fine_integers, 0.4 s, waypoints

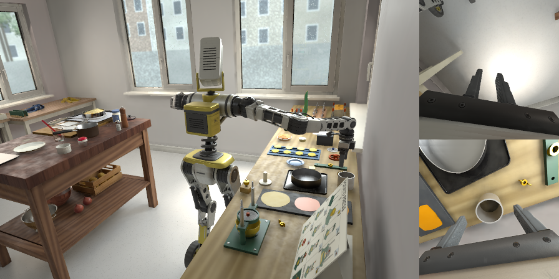R 189 -690 144, 0 1 -100, 100 -2 0, 95. L 450 221 127, 0 0 -100, 52 86 0, 28. Base. Camera -1309 -846 807, 79 51 -35, 52 -85 -6
18944,-69019,14413,-22347,-21965,-135,9531,45006,22138,12720,8441,30212,-30,2779,0,0,0

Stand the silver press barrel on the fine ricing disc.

18818,-69253,13275,-22664,-22472,692,9531,45032,22123,12683,8440,30217,-28,2779,-13,0,0
